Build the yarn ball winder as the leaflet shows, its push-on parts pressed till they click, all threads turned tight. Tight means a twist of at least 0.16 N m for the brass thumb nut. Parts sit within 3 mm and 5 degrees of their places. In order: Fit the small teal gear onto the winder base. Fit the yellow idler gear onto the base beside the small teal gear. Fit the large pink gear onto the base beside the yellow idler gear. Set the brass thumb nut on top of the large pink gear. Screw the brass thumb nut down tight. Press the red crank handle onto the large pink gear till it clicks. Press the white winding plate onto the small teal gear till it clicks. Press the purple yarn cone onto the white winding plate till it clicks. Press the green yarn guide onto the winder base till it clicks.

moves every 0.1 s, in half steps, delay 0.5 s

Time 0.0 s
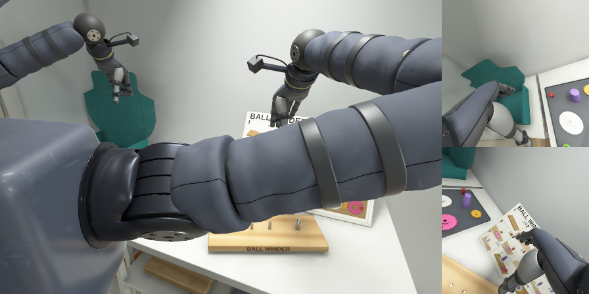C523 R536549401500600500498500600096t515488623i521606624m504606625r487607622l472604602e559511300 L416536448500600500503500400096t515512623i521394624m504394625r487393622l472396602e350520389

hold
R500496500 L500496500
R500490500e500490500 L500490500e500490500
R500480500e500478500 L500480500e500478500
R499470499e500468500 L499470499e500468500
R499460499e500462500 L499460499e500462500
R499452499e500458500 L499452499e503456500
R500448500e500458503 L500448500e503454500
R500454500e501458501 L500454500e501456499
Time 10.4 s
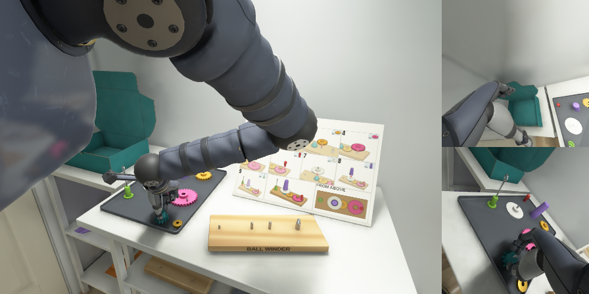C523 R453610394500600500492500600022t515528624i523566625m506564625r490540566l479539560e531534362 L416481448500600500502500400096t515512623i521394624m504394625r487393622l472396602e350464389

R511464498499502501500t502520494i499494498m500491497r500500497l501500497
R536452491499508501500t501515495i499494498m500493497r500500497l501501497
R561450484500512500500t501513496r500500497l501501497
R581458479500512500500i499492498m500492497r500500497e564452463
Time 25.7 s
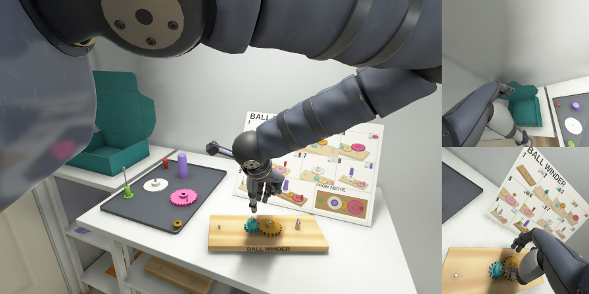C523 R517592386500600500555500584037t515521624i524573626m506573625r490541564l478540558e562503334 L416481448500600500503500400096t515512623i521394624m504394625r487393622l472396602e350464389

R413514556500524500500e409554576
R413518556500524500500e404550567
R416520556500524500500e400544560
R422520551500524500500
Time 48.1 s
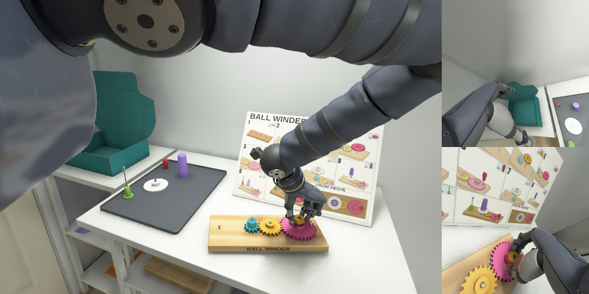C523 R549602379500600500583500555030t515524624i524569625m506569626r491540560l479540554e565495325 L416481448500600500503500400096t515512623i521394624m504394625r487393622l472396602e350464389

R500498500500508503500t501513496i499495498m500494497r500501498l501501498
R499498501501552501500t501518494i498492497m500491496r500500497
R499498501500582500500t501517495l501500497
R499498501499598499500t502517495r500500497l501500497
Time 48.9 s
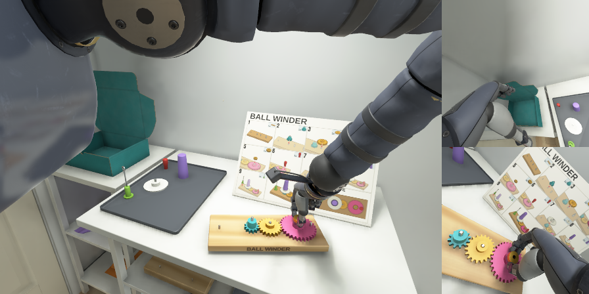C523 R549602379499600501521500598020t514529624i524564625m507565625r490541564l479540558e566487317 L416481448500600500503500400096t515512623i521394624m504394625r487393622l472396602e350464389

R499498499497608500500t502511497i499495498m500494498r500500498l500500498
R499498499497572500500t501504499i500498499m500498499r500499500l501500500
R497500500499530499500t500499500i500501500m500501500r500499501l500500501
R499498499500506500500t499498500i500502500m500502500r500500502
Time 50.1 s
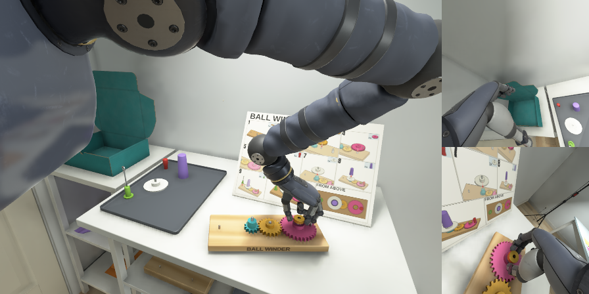C523 R548603379500600500600500506029t514525624i524568625m506569626r490540560l478540554e563501331 L416481448500600500503500400096t515512623i521394624m504394625r487393622l472396602e350464389

R500500500503404500500t501504500i500495500m500494500
R500500497500426500500t500499500i500495500m500494499
R502500496499462501500i500495500m500500499
Rt500505499i499498499m500496498r500500499
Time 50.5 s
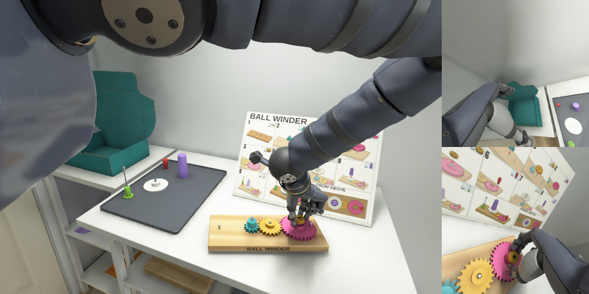C523 R548602379500600500562500579030t514524624i524570625m506569626r490540563l478539557e566490320 L416481448500600500502500400096t515512623i521394624m504394625r487393622l472396602e350464389

Rt501512497i499495498m500493497r500500497l501500498
Rt501517495i498493497m500491496
R499498499500518500500i499492498m500491497r500500497l501500497
R499498501500554500500r500500497
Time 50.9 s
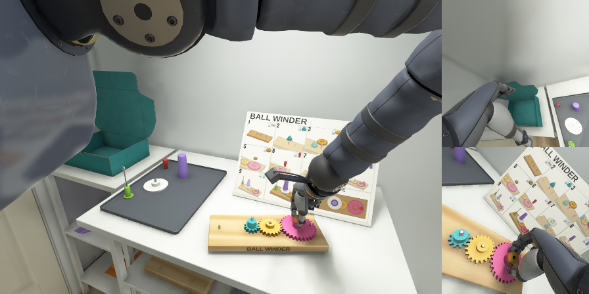C523 R549602379501600500507500600023t516526624i524564625m506565626r490540566l478539559e566486317 L416481448500600500503500400096t515512623i521394624m504394625r487393622l472396602e350464389

R499498501500582500500r500500497l501500498
R499500499500598500500t502515496r500500497l500500498
R499500499499608499500m500490496r500500497l500500498
R499500499499612499500e492546548
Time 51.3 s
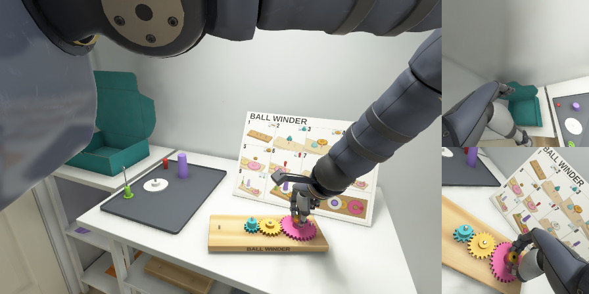C523 R549602379500600500502500600020t516529624i524564625m506564625r490540564l479539558e566486317 L416481448500600500503500400096t515512623i521394624m504394625r487393622l472396602e350464389

R497500500500612500500t503514496r500501498l500501498
R497500500499614501500
R497500500497610500500t502512497i499494498m499492497
R497498500499572499500t500504499i499498499m500497499l500499500
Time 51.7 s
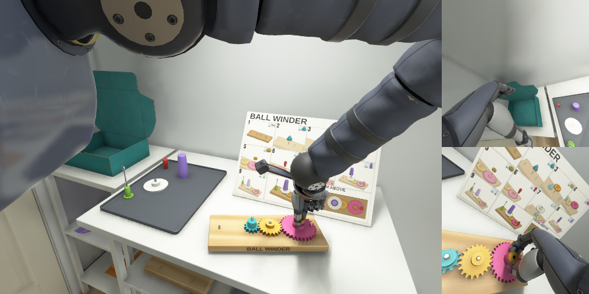C523 R549602379499600501554500584020t514529624i524563625m506564625r490540560l479540555e566490320 L416481448500600500503500400096t515512623i521394624m504394625r487393622l472396602e350464389

R497498500499530499500t499499500i500501500m500501500r500499501l500499501
Rt499498500i500502500m500502500
R499500499500492500500t500497500i500503500m500503500
R499500499501454501500t500497500i500503500m500503500
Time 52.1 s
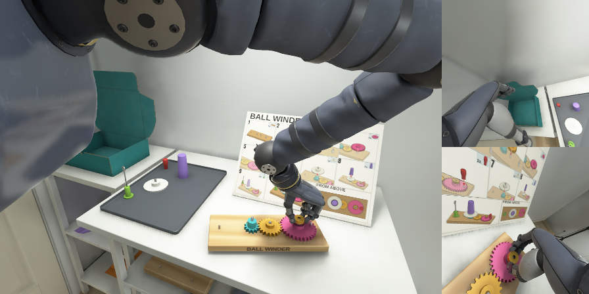C523 R549602379499600501599500515020t515529624i524563625m507564625r490541558l479540553e563500331 L416481448500600500503500400096t515512623i521394624m504394625r487393622l472396602e350464389

R500500500500412500500t500499500
R501500499500392500500
R501498499500388500500t500499500i500502500m500501500r500500502l500500502
R499498499501388501500i499501500l501500504
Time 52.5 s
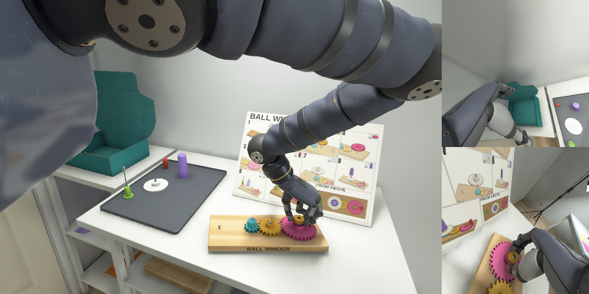C523 R549602379500600500598499482024t514527624i525565625m506566626r491540558l478540553e561504335 L416481448500600500502500400096t515512623i521394624m504394625r487393622l472396602e350464389

R499498499501388501500t501502501i499496500m500495500r499500507l501500506
R501498499503396500500t501507501i499495500m500494500
R503498500503406500500t501504501i500494500m500494500
R503500497500426500500t500500499i500494500m500499499
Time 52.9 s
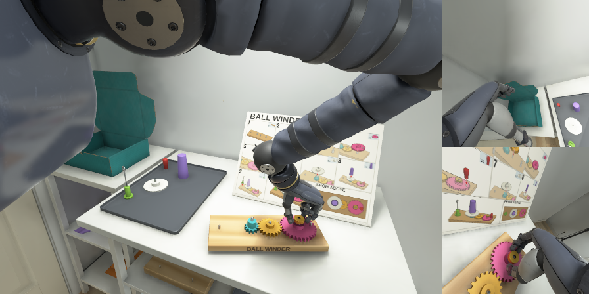C523 R549603379500600500593500537028t514525624i525568625m506569626r491540559l478540553e564498328 L416481448500600500503500400096t515512623i521394624m504394625r487393622l472396602e350464389

R500502497499462501500t499506498i500498499m500496498
R500500500500508500500t500513496i499496498m500493497r500501498l500500497
R499500501500554500500t501518495i498492497m499490497r500500497
R499500501500582500500t501515496i499494498m499492497
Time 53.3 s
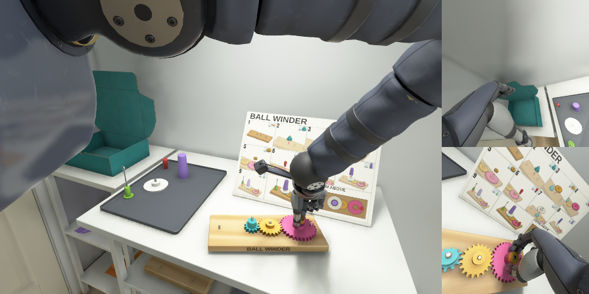C523 R548602379500600501527499596023t515527625i524565626m506566626r490540565l479539559e566487317 L416481448500600500503500400096t515512623i521394624m504394625r487393622l472396602e350464389

R500500500500598500500t502517495i499494498r500500497l501501498
R500500500500608500500t503517495i499493498m500492497r500500497l501501498
R500500500499614499500l501501498e491548552
R500500500497614500500r500500497l500500498
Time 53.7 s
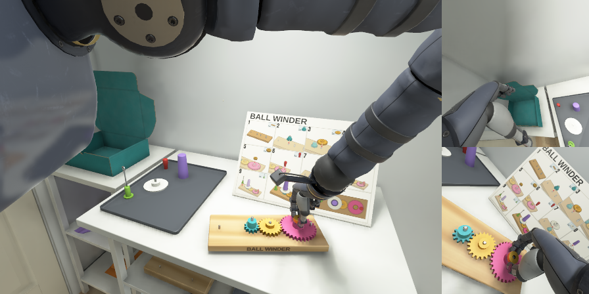C523 R549602379500600500507500600021t515528624i524564625m507565625r490540565l479539559e566486317 L416481448500600500503500400096t515512623i521394624m504394625r487393622l472396602e350464389

R500500500497614500500
R499500499499610499500t502513496i499494498m500493497l500500498
R499500499499574499500t500505499i500498499m500497499r500500501l501500500
R499500499500530500500t500499500i500501500m500501500l500500501
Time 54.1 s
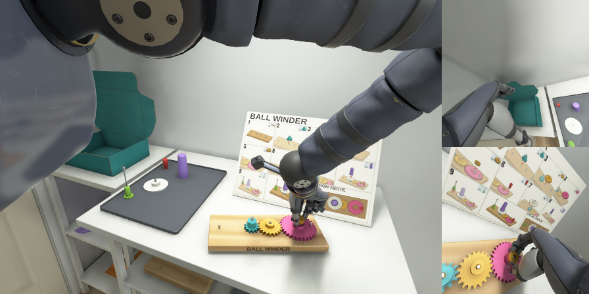C523 R549602379499600501570500571020t514529624i524563625m506564625r490540562l479540556e565493322 L416481448500600500503500400096t515512623i521394624m504394625r487393622l472396602e350464389

R499498499500506500500t500498500i500502500m500502500
R497500497500492500500t500497500i500503500m500503500l500500501
R499500499500454500500t500497500i500503500m500503500
R500500500500412500500
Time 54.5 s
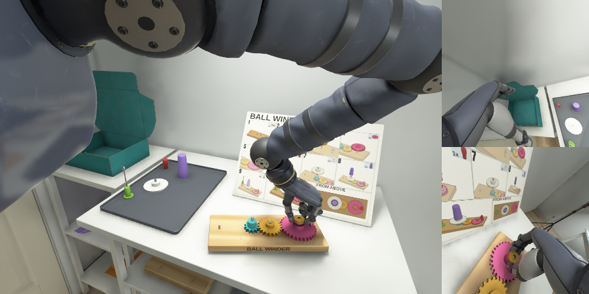C523 R549603379500600501600500495020t515529624i524564625m506564625r490540559l478540553e562503334 L416481448500600500503500400096t515512623i521394624m504394625r487393622l472396602e350464389

R501498499500392500500m500502500r500500501l501500501
R500498497500388500500t500499500i499501500r500500502l500500502
R499498499500386500500
R500498500501388501500t500503500i500497500m500496499r500500505l500499504
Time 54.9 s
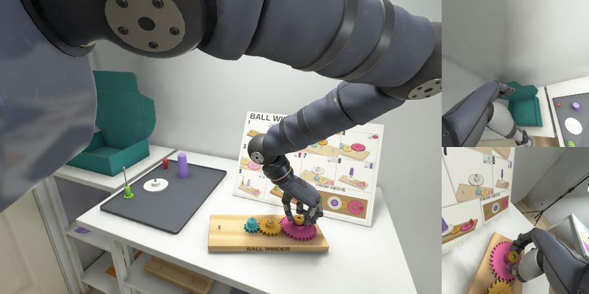C523 R548603379500600501599500489026t515526624i524567625m506568626r490540560l478540555e562503333 L416481448500600500503500400096t515512623i521394624m504394625r487393622l472396602e350464389

R500500500501396501500t500504500i500496500m500494499
R500500500503404500500i500496500m500495500
R503498497500426500500t500504500i500496500m500499500
R504500496499464501500t500499500i500496500m500501500
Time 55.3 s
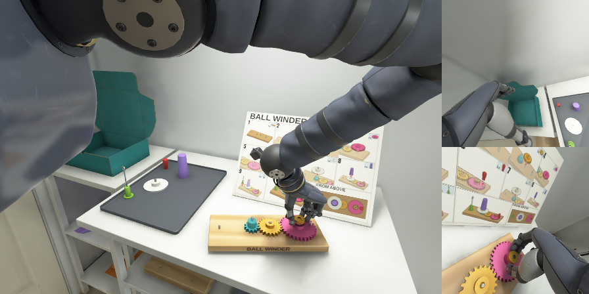C523 R549603379500600500583500555030t515525624i524569625m506570626r490540561l478540556e565496325 L416481448500600500502500400096t515512623i521394624m504394625r487393622l472396602e350464389

R501500499500490500500t500501500i500499500m500498500
Rt500507498i499496498m500494498r500501498l501500499
Rt501515496i499493498m500492497r500500497l501500497
R499500501501518501500i499493498r500500497
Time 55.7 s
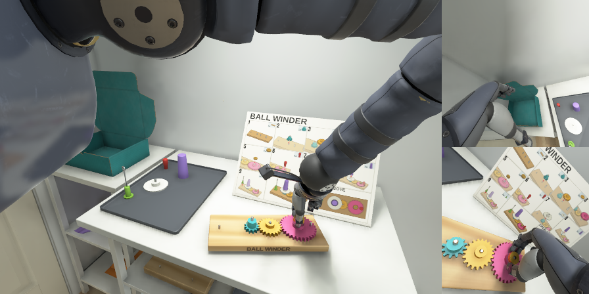C523 R548603379500600501519499598024t515527624i524565625m506566625r490540566l478539559e566487317 L416481448500600500503500400096t515512623i521394624m504394625r487393622l472396602e350464389

R499498501501554501500t501511497i499494498m500494498r500500497l501500497
R500498500500580500500t501510498i499495499r500500497
R500500500499596499500t502512497r500500497l500500498
R500500500499608499500t502511497r500500497l500500498
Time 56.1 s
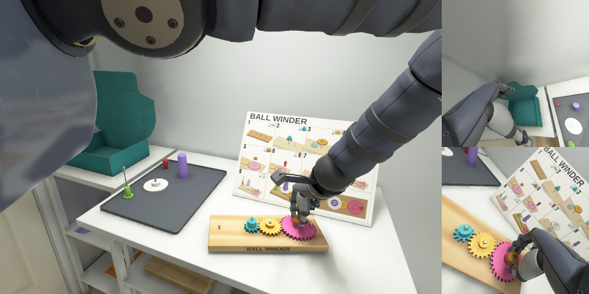C523 R549602379500600500502500600022t515528624i524565625m506566625r490540566l479539559e566486317 L416481448500600500503500400096t515512623i521394624m504394625r487393622l472396602e350464389

R500500500500612500500l500500498e491546552
R500500500500612500500t502512497i499494498m500493498r500501497l500501498
R501500501497612500500t502514496i499492497m500492497l500501498
R500500500497606500500t502512497i499494498m500493498
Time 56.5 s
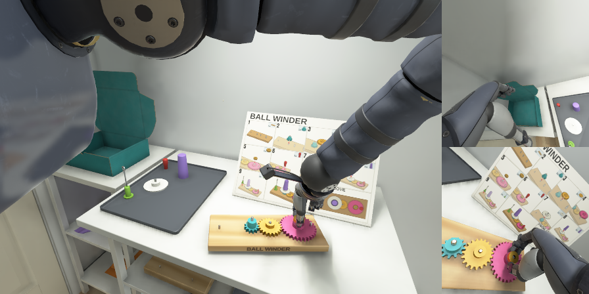C523 R549603379499600501537500593021t514529624i524564625m506565625r490540562l479539556e566488318 L416481448500600500503500400096t515512623i521394624m504394625r487393622l472396602e350464389

R499500499499570499500t501505499i499498500m500498499r500500501l500499500
R499500499499530499500t500499500i500501501m500501500l500499501
R500500500500506500500t500498500i500502500m500502500r500499501
R500500500500490500500t500497500i500503500m500503500
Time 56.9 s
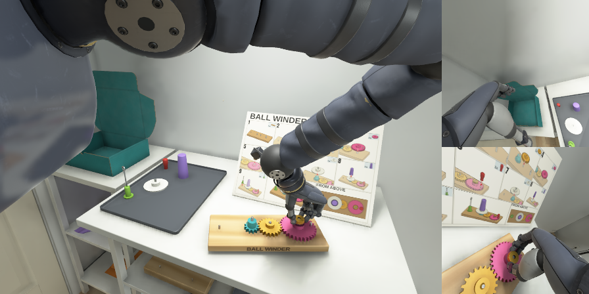C523 R549603379500600501594500535020t515529624i524564625m506565625r490540559l479540553e564498328 L416481448500600500503500400096t515512623i521394624m504394625r487393622l472396602e350464389

R501500499500452500500t500497500i500503500m500503500
R500500500500412500500
R499498499500392500500i500502500r500500502l501500502
R500498497500388500500t500499500l501499503
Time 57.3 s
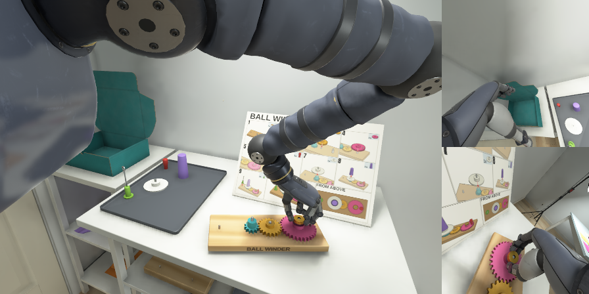C523 R549603379500600500598500481022t515528624i524565626m506566625r491540558l478540553e561504336 L416481448500600500503500400096t515512623i521394624m504394625r487393622l472396602e350464389

R500498497501386501500r500501504l500500505
R499498499501388501500t500503500i499495500m500496500r499501506l500500505
R500500500500396500500t500504500i499494500m500495500
R500500500500406500500t500504500i500494500m500495500
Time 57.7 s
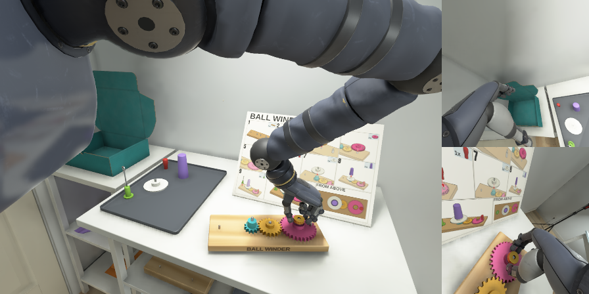C523 R549603379500600500599500516029t515525624i524568626m506569625r491540559l478539553e563501331 L416481448500600500502500400096t515512623i521394624m504394625r487393622l472396602e350464389

R501498499501426501500t500499501i500495500m500494500r500500501
R502500496500460500500t500504499i500497499m500498499
R500500497500502500500t501512497i499495498m500496498r500500497l500500498
R499500499501546501500t501518495i498491497m499493497l501500497
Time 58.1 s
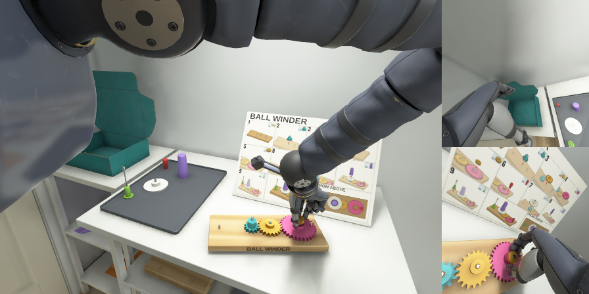C523 R549603379500600500553500585029t515525624i524568626m506569625r490540563l479539558e566490320 L416481448500600500502500400096t515512623i521394624m504394625r487393622l472396602e350464389

R497500500501576501500t501516495m499492497r500500497
R500500500500594500500i499490498m500492497r500500497l501501497
R500500500497604500500t503515496i499490497
R500500500497610500500t503516496m500491497r500500497l500500498
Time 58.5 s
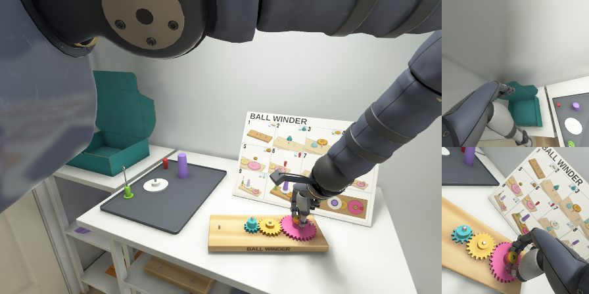C523 R549603379500600500504500600022t515527624i524564626m506564626r490540566l479539560e566487317 L416481448500600500503500400096t515512623i521394624m504394625r487393622l472396602e350464389

R500500500499612499500r500501497l500500498e488546558
R499500499499612499500t504517495l500500498
R499500501500610500500t503515496i498491497m500493497r500500498
R497500500499580501500t501507499i499496499m500497499r500499500
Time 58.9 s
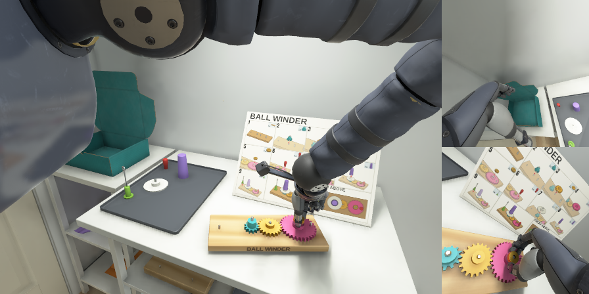C523 R549603379499600501551499586020t514529624i524563626m506564625r490540562l479539556e566490320 L416481448500600500503500400096t515512623i521394624m504394625r487393622l472396602e350464389

R497500500497536500500t499500500i500501500m500501500r500499501l500500501
Rt500498500i500501500m500501500
R499500499500496500500t500497500i500503500m500503500
R500500500500462500500t500496500i500503500m500503500
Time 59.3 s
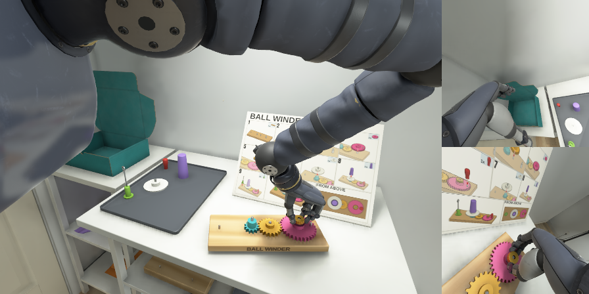C523 R549603379500600501600500508020t514528624i524563626m506564625r490541559l479540553e562502333 L416481448500600500503500400096t515512623i521394624m504394625r487393622l472396602e350464389

R500500500500418500500t500497500i499506500m500504500r500500502l500500502
R501498499501394501500t501498500i499504500l500500503
R500498497501388501500r500500502
R500498497503388500500t501500500i500500499r500500502
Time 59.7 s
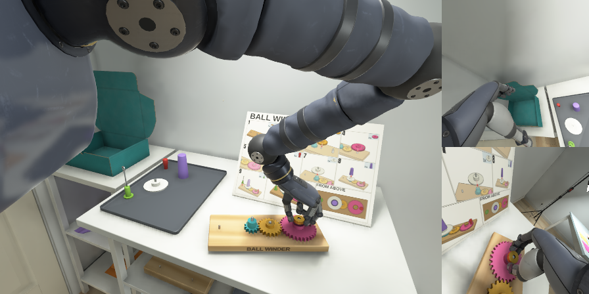C523 R549603379500600500598500482023t514527624i525565626m506566626r490540559l478540554e561504336 L416481448500600500502500400096t515512623i521394624m504394625r487393622l472396602e350464389

R500500500503388500500t501502500i500497499m500497499r500500505l501499503
R501498501500394500500t500505500i500494500m500494500
R501498499500406500500t500505500i500491500m500494500
R501500499501420501500t500504500i500496500m500495500
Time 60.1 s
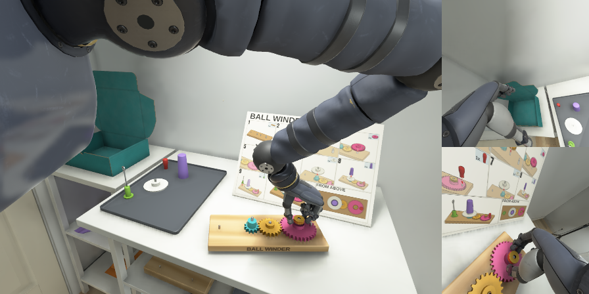C523 R549603379500600500594500533031t514524624i524570626m507570626r490540561l478540556e564499328 L416481448500600500503500400096t515512623i521394624m504394625r487393622l472396602e350464389

R502500496500454500500t500501500m500499500
R502500496500484500500t500507498i499498499m500496498r500500499l500500499
Rt501513496i499493498m499493497r500500497l500500497
Rt501516495i498491497m499491496l501500497
